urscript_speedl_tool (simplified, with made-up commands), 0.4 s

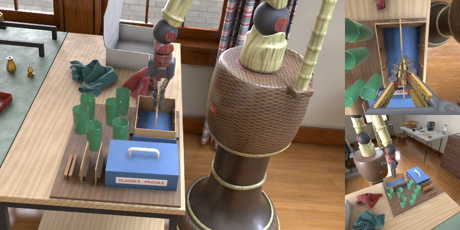R 34 836 1284, 0 100 2, 100 0 0, 2. Camera 1729, 6 57 82, 99 -11 0

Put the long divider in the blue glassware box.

speedl(in_tool([0.000, -0.001, 0.101, 0.01, -0.05, 0.00]), a=5)
rq_move(254)
